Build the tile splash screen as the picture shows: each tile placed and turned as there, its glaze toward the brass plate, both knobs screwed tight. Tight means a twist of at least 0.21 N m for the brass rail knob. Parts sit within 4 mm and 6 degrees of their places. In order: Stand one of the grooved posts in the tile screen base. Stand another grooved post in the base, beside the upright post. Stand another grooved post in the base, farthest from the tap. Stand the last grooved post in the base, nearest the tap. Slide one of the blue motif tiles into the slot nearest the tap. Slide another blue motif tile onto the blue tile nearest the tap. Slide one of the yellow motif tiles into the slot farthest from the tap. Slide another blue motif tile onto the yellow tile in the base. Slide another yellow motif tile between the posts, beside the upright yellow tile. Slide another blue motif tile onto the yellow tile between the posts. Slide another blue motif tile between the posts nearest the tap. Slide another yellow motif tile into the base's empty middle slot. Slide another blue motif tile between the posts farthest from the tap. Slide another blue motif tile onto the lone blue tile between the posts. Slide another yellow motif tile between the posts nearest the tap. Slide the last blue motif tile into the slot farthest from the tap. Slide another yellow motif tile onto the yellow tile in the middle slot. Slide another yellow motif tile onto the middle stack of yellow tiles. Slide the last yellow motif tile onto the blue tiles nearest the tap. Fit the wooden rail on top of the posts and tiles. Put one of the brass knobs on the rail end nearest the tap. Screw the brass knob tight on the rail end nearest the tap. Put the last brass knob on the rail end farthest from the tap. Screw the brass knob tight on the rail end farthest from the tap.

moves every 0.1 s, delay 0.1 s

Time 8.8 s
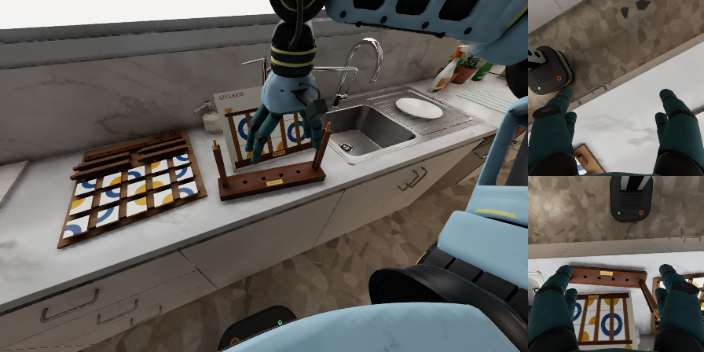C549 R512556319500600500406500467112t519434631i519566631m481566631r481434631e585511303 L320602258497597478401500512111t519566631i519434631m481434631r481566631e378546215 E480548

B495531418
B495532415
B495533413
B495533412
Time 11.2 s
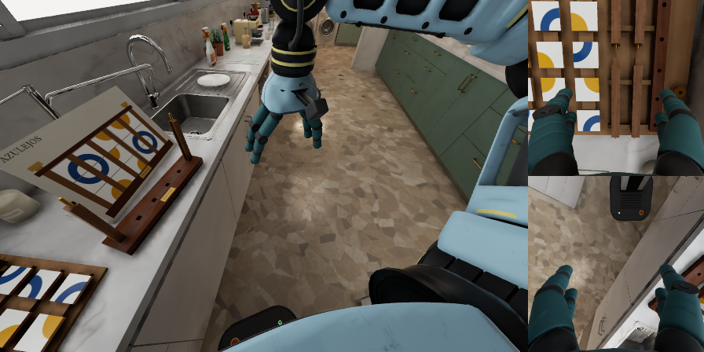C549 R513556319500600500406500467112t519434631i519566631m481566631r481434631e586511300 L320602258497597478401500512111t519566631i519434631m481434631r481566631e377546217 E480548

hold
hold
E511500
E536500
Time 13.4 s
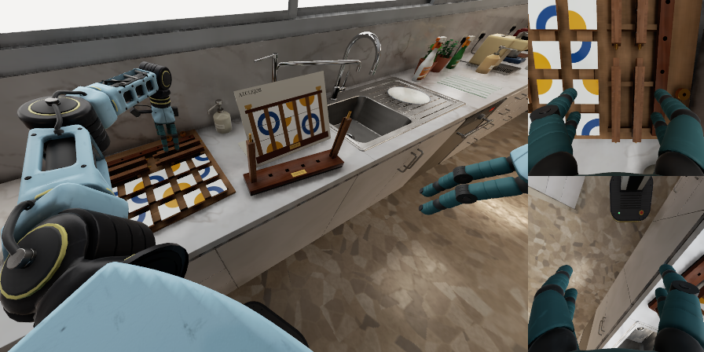C549 R579556278500600500415500553112t519434631i519566631m481566631r481434631e610511208 L410607389481597488447500585097t519556631i519443632m481443632r481557632e414547319 E532549

L495521495t500489500i500511500m500511500r500489500
L497513496t500489500i500511500m500511500r500489500
Lt500489500i500511500m500511500r500489500
Lt500489500i500511500m500511500r500489500
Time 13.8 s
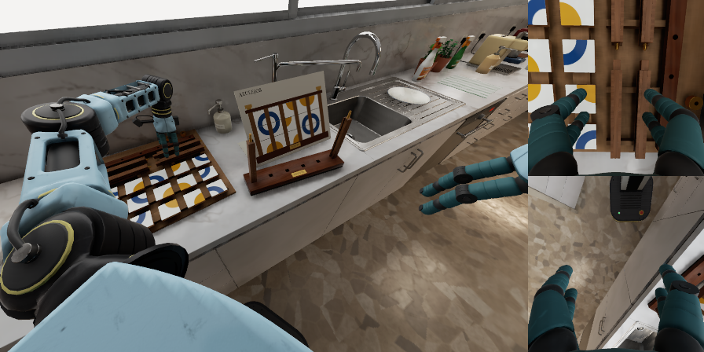C549 R579556278500600500415500553112t519434631i519566631m481566631r481434631e610511208 L408614387481597488446500584072t519543631i519455631m481455631r481545632e413549318 E532549

Lt500489500i500511500m500511500r500489500
Lt500488500i500512500m500512500r500489500
Lt500495500i500512500m500512500r500488500
Lt500494499i500505499m500505499r500495499
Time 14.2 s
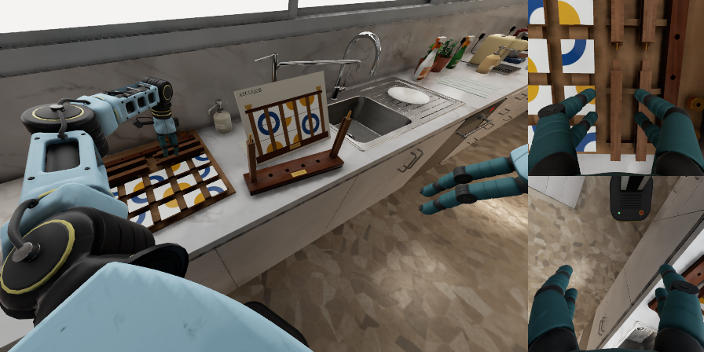C549 R579556278500600500415500553112t519434631i519566631m481566631r481434631e610511208 L408615387481597488446500584046t519530632i519467632m481467632r481533632e412550318 E532549

Li500505499m500505499r500494499
Lt500494498i500506498m500506498r500494498
L500505498t500499500i500501500m500501500r500499500
L500513499t500496500i500507499m500507499r500493499
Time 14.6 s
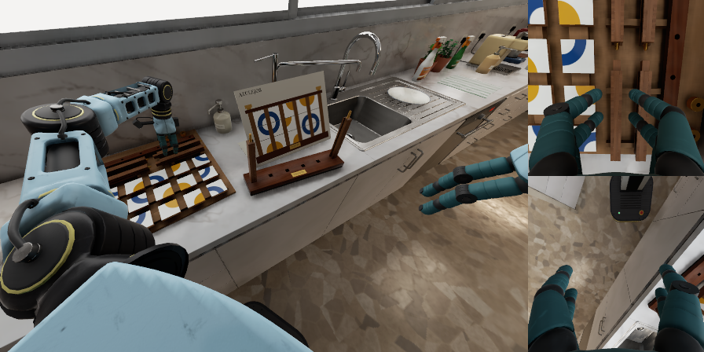C549 R579556278500600500415500553112t519434631i519566631m481566631r481434631e610511208 L408615387481597488446500584032t519524630i519475631m481475631r481525631e412550318 E532549

L500521499t500501501i500499501m500499501r500501501
L500525499501500500500i500499501m500499501r500500501
L500524499m500498501r500502501
L501521499i500499500
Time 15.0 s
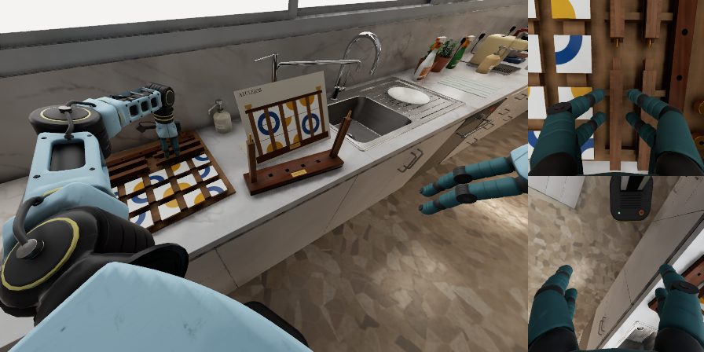C549 R579556278500600500415500553112t519434631i519566631m481566631r481434631e610511208 L408621387481597488446500584029t519523631i519477631m481477631r481523631e414551319 E532549

L501514499t500501500
hold
hold
hold
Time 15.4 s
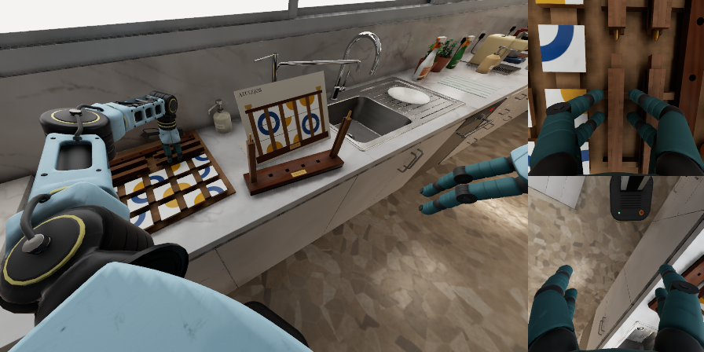C549 R579556278500600500415500553112t519434631i519566631m481566631r481434631e610511208 L408626387481597488446500584031t519524631i519476631m481476631r481524631e415553320 E532549

L500499498
hold
Lt500492500i500508500m500509500r500491500
Lt500488500i500512500m500513500r500487500
Lt500488500i500512500
Lt500495498i500508497m500509497r500491497
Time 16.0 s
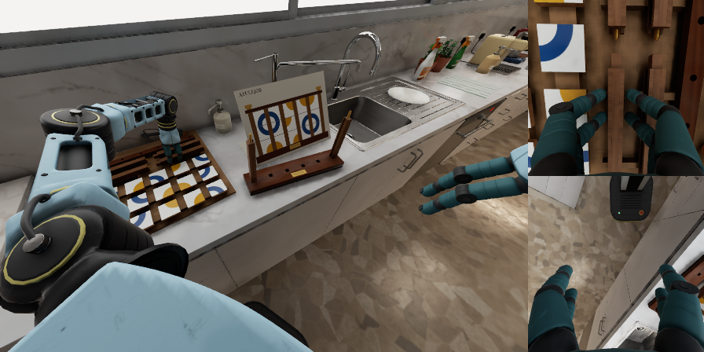C549 R579556278500600500415500553112t519434631i519566631m481566631r481434631e610511208 L408627387481598488446500584020t519518631i519481631m481482631r481518632e414553320 E532549

Lt500486493i500523488m500523488r500478488
Lt500476486i500536476m500536476r500465476
Lt500474485i500539474m500538473r500462473
Lm500537474r500463474
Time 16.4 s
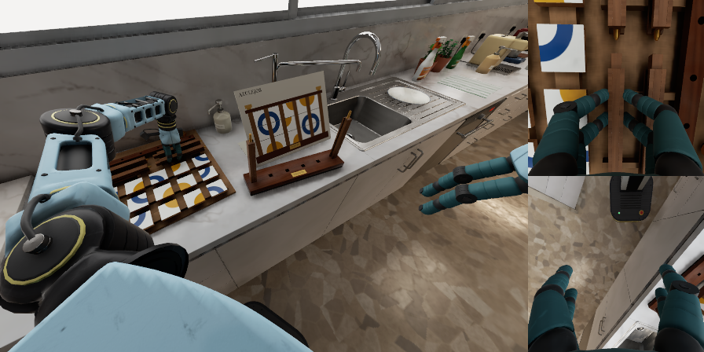C549 R579556278500600500415500553112t519434631i519566631m481566631r481434631e610511208 L408627387481598488446500584013t519515630i519485630m481487630r481513630e414553320 E532549

Li500538474r500464475
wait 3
L500497498
L500492498
L500485498
L501478498
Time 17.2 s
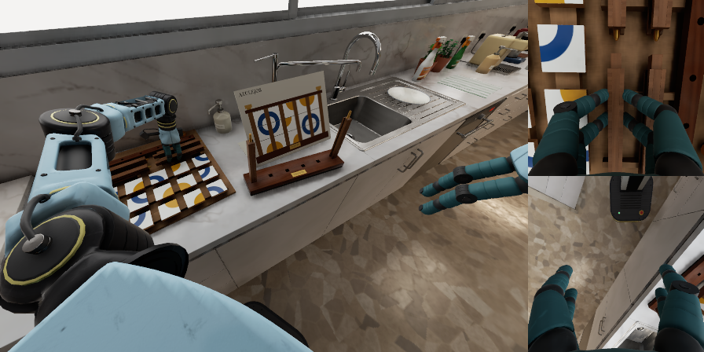C549 R579556278500600500415500553112t519434631i519566631m481566631r481434631e610511208 L408626387481598488446500584013t519514630i519485630m481487630r481513630e414553319 E532549

L501476499
L501482498
hold
hold
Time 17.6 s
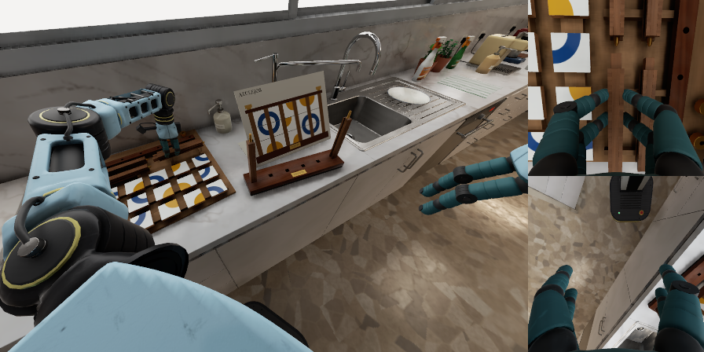C549 R579556278500600500415500553112t519434631i519566631m481566631r481434631e610511208 L408620387481598489446500584013t519514630i519485630m481487630r481513630e413551318 E532549

hold
L509491497503496499500
L518482495506492498500
L528468494510487496500
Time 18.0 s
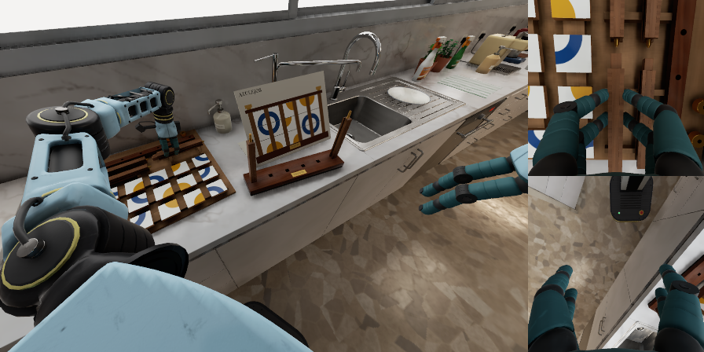C549 R579556278500600500415500553112t519434631i519566631m481566631r481434631e610511208 L408619387481598489446499584013t519514630i519485630m481487630r481513630e412551318 E532549

L534456492513483495500
L542445493516478495500
L549438492518475495500
L556436493519473495500
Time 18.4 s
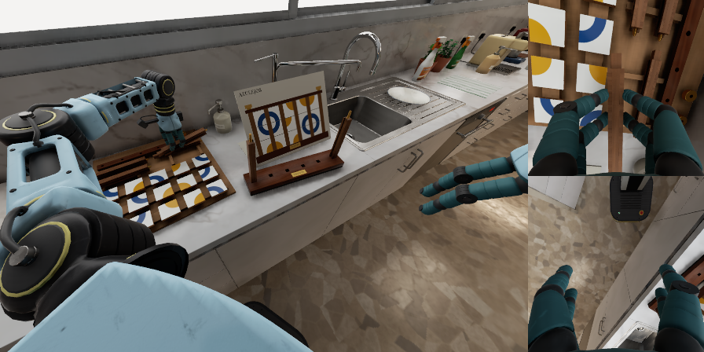C549 R579556278500600500415500553112t519434631i519566631m481566631r481434631e610511208 L418607386486599499433492573013t519514630i519485630m481487630r481513630e406550312 E532549

L562437493520473495500i500539473r500465476
L568442494522474496500e507487505
L573447494523474497500e512481510
L578455494524476497500e520479517
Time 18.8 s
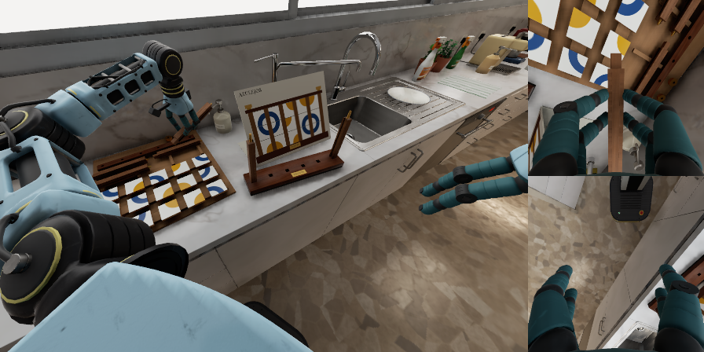C549 R579556278500600500415500553112t519434631i519566631m481566631r481434631e610511208 L437588385489598517414481548013t519514630i519485630m481487630r481513630e404548311 E532549

L582462493524477498500e528477522
L586472493525479498500e537475526
L588481492526481498500e547474529
L590491491526483498500e555475529
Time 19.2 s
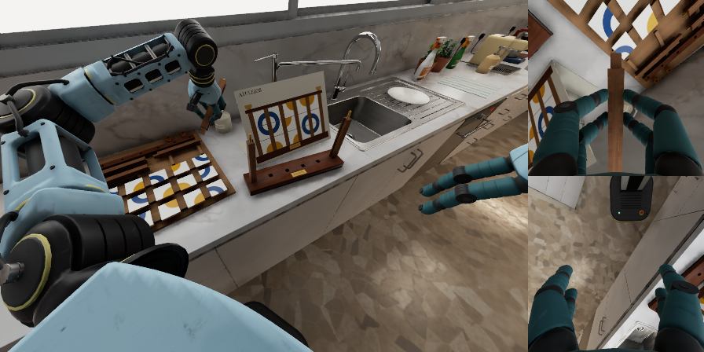C549 R579556278500600500415500553112t519434631i519566631m481566631r481434631e610511208 L461575384483590539405474518013t519514630i519485630m481487630r481513630e412541317 E532549

L590499490527485498500e565478529
L590509488527487498500e574484527
L589517487527488498500e581491523
L586526486527490498500e587500518
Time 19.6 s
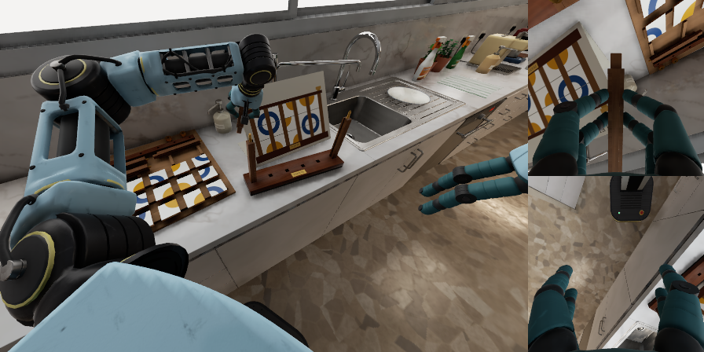C549 R579556278500600500415500553112t519434631i519566631m481566631r481434631e609511208 L489573382474576559404473493013t519514630i519485630m481487630r481513630e430533326 E532549

L583533485526492497500e591510512
L580540484526494497500e593519504
L576546483526495496500
L570551483526496496500
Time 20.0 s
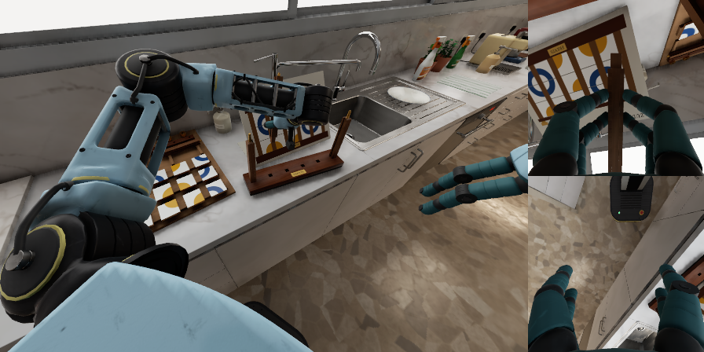C549 R579556278500600500415500553112t519434631i519566631m481566631r481434631e609511208 L515582379468557575405480475013t519514630i519485630m481487630r481513630e458534330 E532549

L562553484525497496500
L550552486522498496500
L538548490519498496500
L525539495515499497500
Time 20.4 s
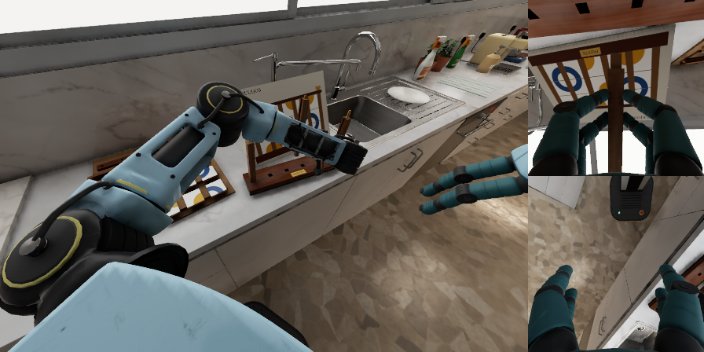C549 R579556278500600500415500553112t519434631i519566631m481566631r481434631e609511208 L536597374465537586406491466013t519514630i519485630m481487630r481513630e484547326 E532549

L514530499511499497500
L506519501507499498500
L501510501
hold
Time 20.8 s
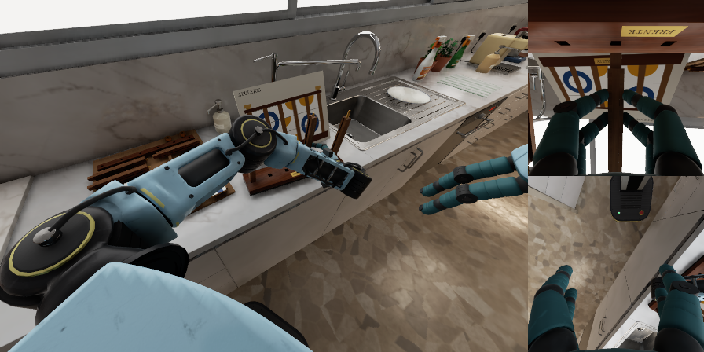C549 R579556278500600500415500553112t519434631i519566631m481566631r481434631e609511208 L543608373464525590407499463013t519514630i519485630m481487630r481513630e494558319 E532549

hold
L498500500500501500500
Lt500476487i500539472r500465477
hold
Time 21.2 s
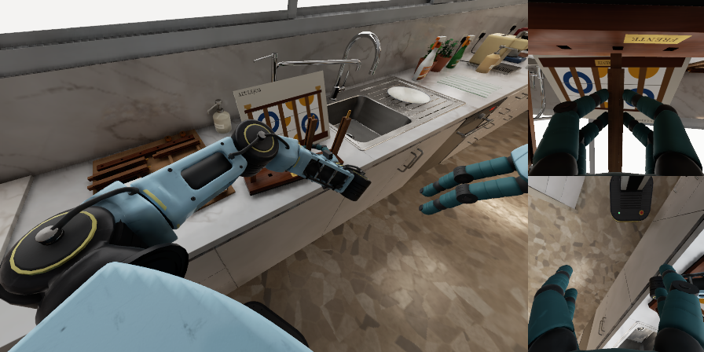C549 R579556278500600500415500553112t519434631i519566631m481566631r481434631e609511208 L543609374464524590407500463013t519514630i519485630m481487630r481513630e495559319 E532549

hold
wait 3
L497500500
hold
hold
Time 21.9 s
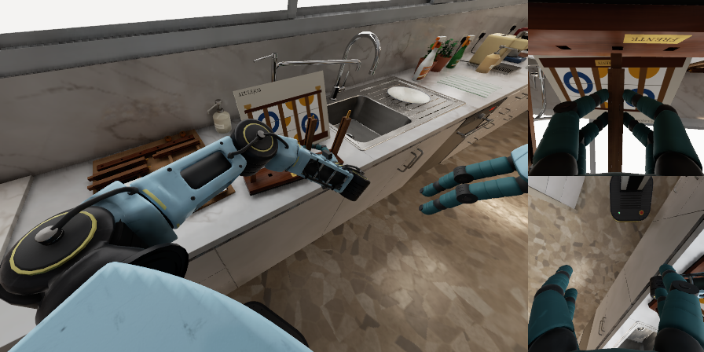C549 R579556278500600500415500553112t519434631i519566631m481566631r481434631e609511208 L543609374465524590407500464013t519514630i519485630m481487630r481513630e494559319 E532549

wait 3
L498501499501500501500
L498502499502500501500
L498503499
L498504499
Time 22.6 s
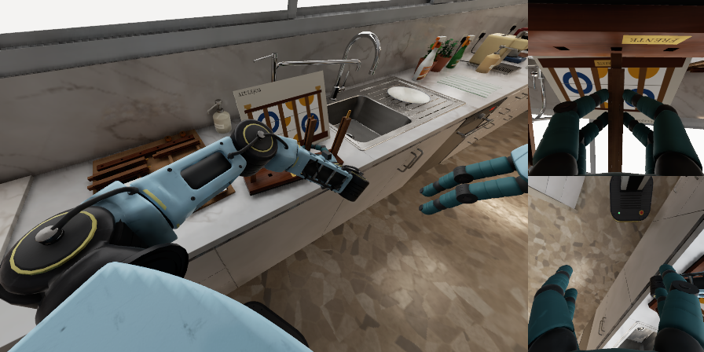C549 R579556278500600500415500553112t519434631i519566631m481566631r481434631e609511208 L542609374465523591407500464013t519514630i519485630m481487630r481513630e494560319 E532549

L498505499
L499505499
L499506499
L499506499
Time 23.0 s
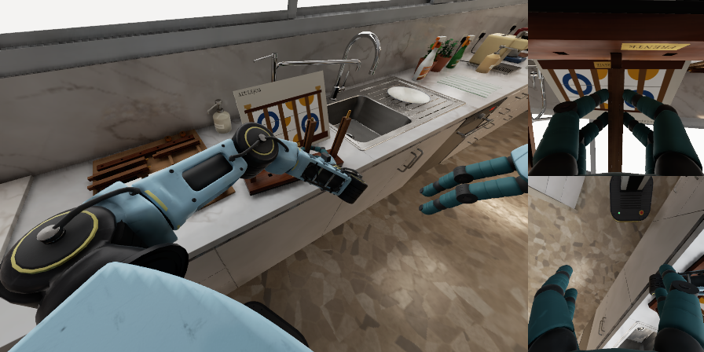C549 R579556278500600500415500553112t519434631i519566631m481566631r481434631e609511208 L542611374465523591407500464013t519514630i519485630m481487630r481513630e495561318 E532549

L499507499
L498507499
L498507499
L498507499
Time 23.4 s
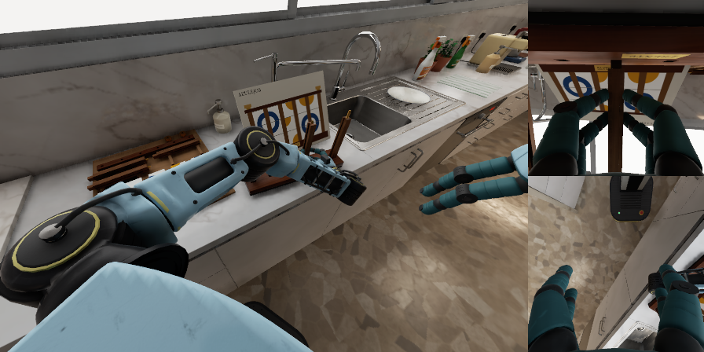C549 R579556278500600500415500553112t519434631i519566631m481566631r481434631e609511208 L542613374465522591407500464013t519515630i519485630m481487630r481513630e495563318 E532549

L499506499
L499506499
L499505499i500539471
L498504499
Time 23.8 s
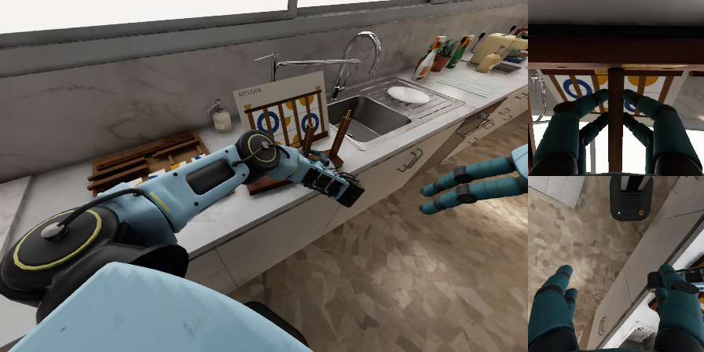C549 R579556278500600500415500553112t519434631i519566631m481566631r481434631e609511208 L542615374465522591407500464013t519515630i519485630m481487630r481513630e496564317 E532549

hold
hold
hold
L498500500500500500500
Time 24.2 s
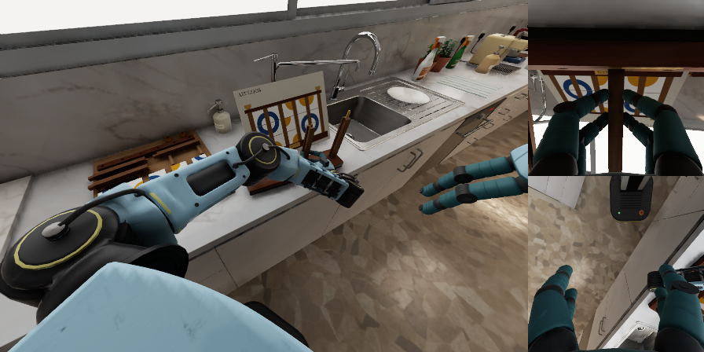C549 R579556278500600500415500553112t519434631i519566631m481566631r481434631e609511209 L542616374465522591407500464013t518515630i519485630m481487630r481513630e496565317 E532549

hold
hold
hold
L498499500
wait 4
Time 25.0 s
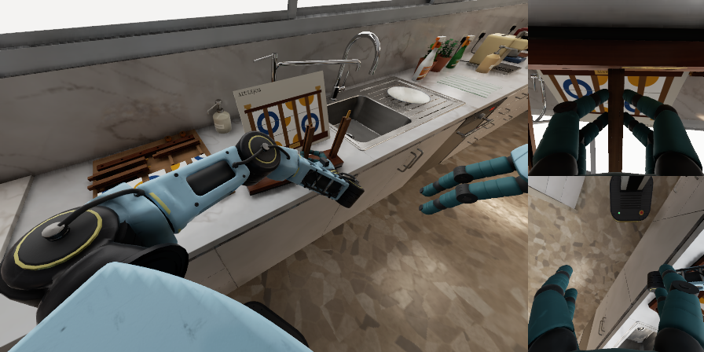C549 R579556278500600500415500553112t519434631i519566631m481566631r481434631e609511208 L542616374465522591407500464013t519515630i519485630m481487630r481513630e496565317 E532549

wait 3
Lt500478489i500536475m500533478r500468481
Lt500490496i500519491m500517492r500484493
Lt500501500i500499500m500499500r500501500
Lt500502500i500497500m500497500r500502500
Lt500504500i500496500m500496500r500504500
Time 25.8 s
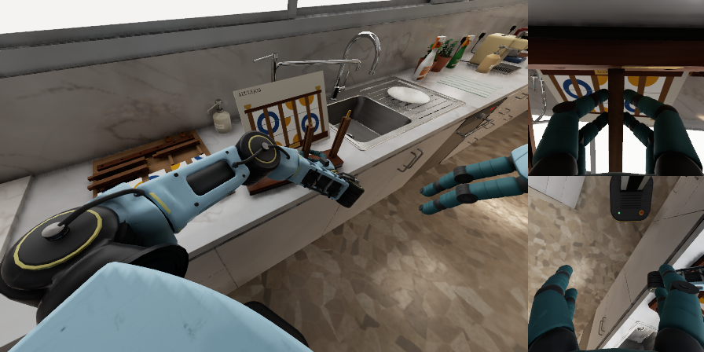C549 R579556278500600500415500553112t519434631i519566631m481566631r481434631e609511208 L542616374465522591407500464016t519516630i519483630m481485631r481515631e496565317 E532549

Lt500507500i500494500m500492500r500508500
Lt500508501i500493500m500491500r500510500
Lt500504501i500496500m500494500r500507500
Lr500503500
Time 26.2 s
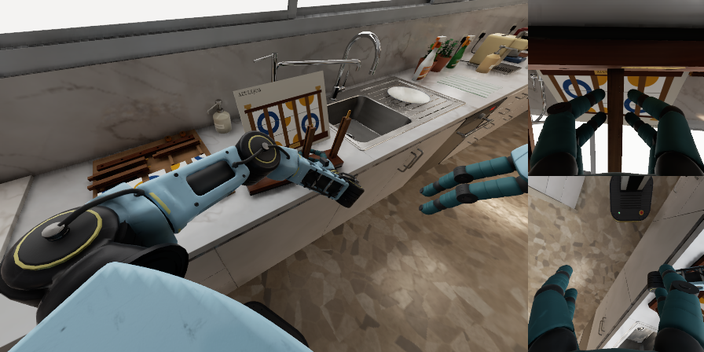C549 R579556278500600500415500553112t519434631i519566631m481566631r481434631e609511208 L542616374465522591407500464030t519524631i519477631m481477631r481523631e496565317 E532549

L501499495
L503499489499500500500
L506496481
L508493475
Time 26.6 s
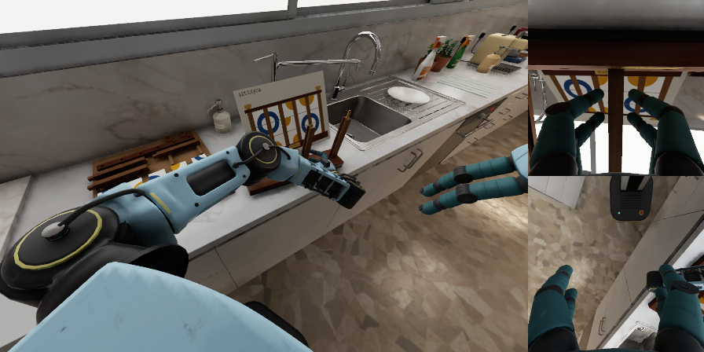C549 R579556278500600500415500553112t519434631i519566631m481566631r481434631e609511208 L543616372465522591407500464031t519524631i519476631m481476631r481524631e496565317 E532549

L507492478
L504494485
hold
hold
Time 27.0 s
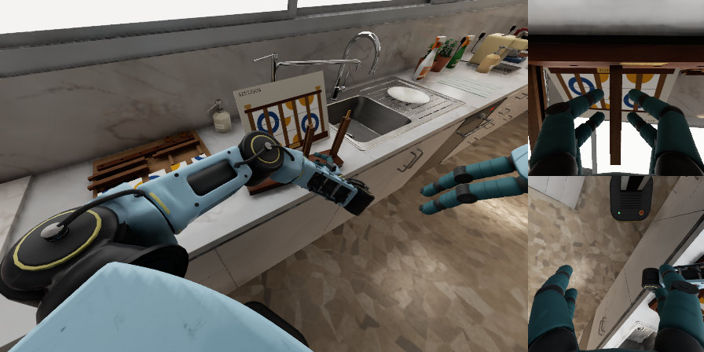C549 R579556278500600500415500553112t519434631i519566631m481566631r481434631e609511208 L545614366465523591407500464031t519524631i519476631m481476631r481524631e497564316 E532549

hold
hold
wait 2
L497500498499500500500
L489500492495501502500
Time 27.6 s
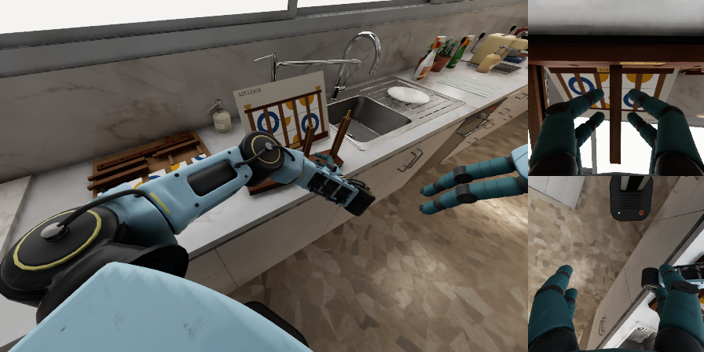C549 R579556278500600500415500553112t519434631i519566631m481566631r481434631e609511208 L545614366465522591407500464031t519524631i519476631m481476631r481524631e498564316 E532549

L479499484489503504500
L468498472481506506500
L459496462474507508500e456472530
L449495455467509509500e449467530
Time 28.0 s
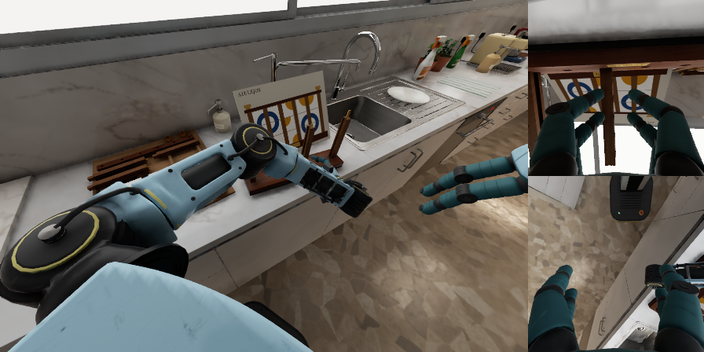C549 R579556278500600500415500553112t519434631i519566631m481566631r481434631e609511208 L542614363466527590406495466031t519524631i519476631m481476631r481524631e492561320 E532549

Re500500501 L439494453462509511500e438468528
L429494456458510511500e423472525
L422494462457510510500e411479519
L416495471458511508500e397484510
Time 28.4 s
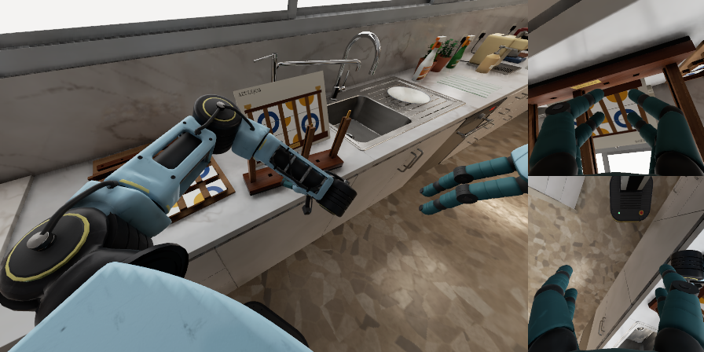C549 R579556278500600500415500553112t519434631i519566631m481566631r481434631e609511208 L524614348471558576405473485031t519524631i519476631m481476631r481524631e474551330 E532549

L412495479459511507500e391488497
L409495487462511505500
L408496493465511504500
L408496499469511502500
